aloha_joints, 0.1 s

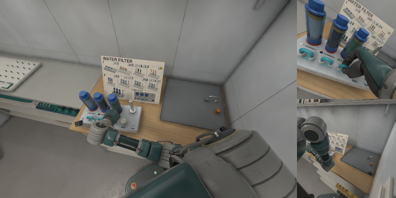R joints 11 0 -47 100 -36 -93 84, 473 34 94, 21 5 -98, 76 -64 13, 6, tips 14 35 124, 24 56 126, 6 57 125, -10 43 56, -22 42 51. Torso joints 829. Base. Head -27 56. Camera 116 -34 739, 50 -25 -83, -45 -89 0
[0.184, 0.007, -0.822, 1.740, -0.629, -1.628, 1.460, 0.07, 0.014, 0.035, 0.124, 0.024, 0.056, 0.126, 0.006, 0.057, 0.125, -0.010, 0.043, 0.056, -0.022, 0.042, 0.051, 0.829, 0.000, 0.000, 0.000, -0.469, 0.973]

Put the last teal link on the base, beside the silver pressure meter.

[0.202, -0.009, -0.810, 1.743, -0.609, -1.671, 1.417, 0.08, 0.014, 0.034, 0.124, 0.024, 0.057, 0.126, 0.006, 0.058, 0.125, -0.010, 0.043, 0.056, -0.022, 0.042, 0.051, 0.829, 0.000, 0.000, 0.000, -0.468, 0.972]
